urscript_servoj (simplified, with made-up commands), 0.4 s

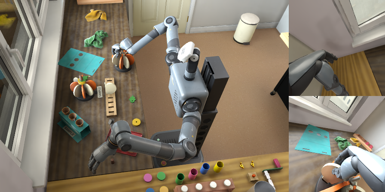R joints 68 121 -95 125 50 -57 104, 459 -558 150, 8 -1 -100, 48 -88 5, 4, tips 17 37 123, 25 58 124, 6 56 124, -14 42 57. L joints 77 87 -40 70 -106 90 -156, 603 453 425, 0 0 -100, -91 -42 0, 96, tips 17 13 122, 29 -106 123, 6 -107 125, -18 -107 121. Torso joints 612. Base. Camera 519 968 1541, -12 -61 -78, -99 16 3
right: servoj([1.1887, 2.1087, -1.6506, 2.1870, 0.8702, -0.9867, 1.8155])
right: rq_move(245)
right: set_thumb([0.017, 0.037, 0.123])
right: set_index([0.025, 0.058, 0.124])
right: set_middle([0.006, 0.056, 0.124])
right: set_ring([-0.014, 0.042, 0.057])
left: servoj([1.3436, 1.5182, -0.6979, 1.2253, -1.8472, 1.5726, -2.7294])
left: rq_move(0)
left: set_thumb([0.017, 0.013, 0.122])
left: set_index([0.029, -0.106, 0.123])
left: set_middle([0.006, -0.107, 0.125])
left: set_ring([-0.018, -0.107, 0.121])
set_torso([0.612])
set_base([0.000, 0.000, 0.0000])

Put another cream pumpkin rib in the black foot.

right: servoj([1.1875, 2.1183, -1.6509, 2.1924, 0.8726, -0.9834, 1.8115])
right: rq_move(255)
right: set_thumb([0.021, 0.071, 0.106])
right: set_index([0.023, 0.041, 0.117])
right: set_middle([0.006, 0.038, 0.114])
right: set_ring([-0.013, 0.042, 0.057])
left: servoj([1.3447, 1.5177, -0.6980, 1.2247, -1.8477, 1.5733, -2.7296])
set_base([0.000, 0.000, -0.0004])
